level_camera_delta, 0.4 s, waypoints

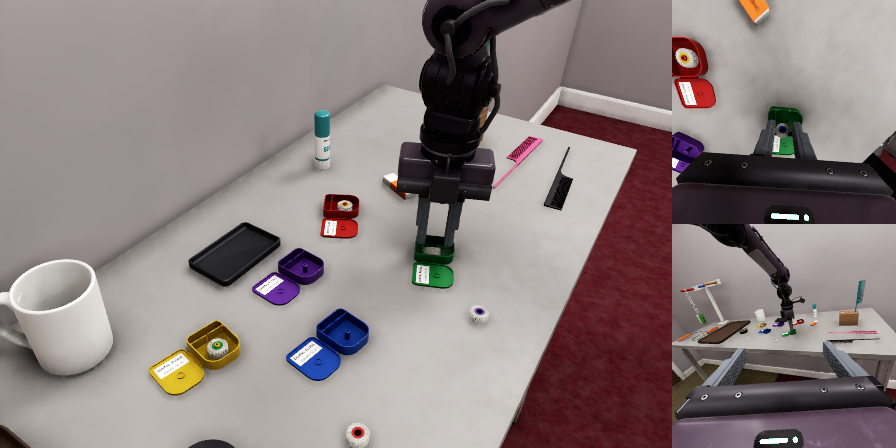R 618 259 466, -97 12 20, 21 12 97, 110. L 137 443 586, 0 100 0, 99 0 -16, 24. Camera 477, 1 59 81, 100 -1 0

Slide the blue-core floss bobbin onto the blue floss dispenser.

R500500500500500500500 L499508500500500500501
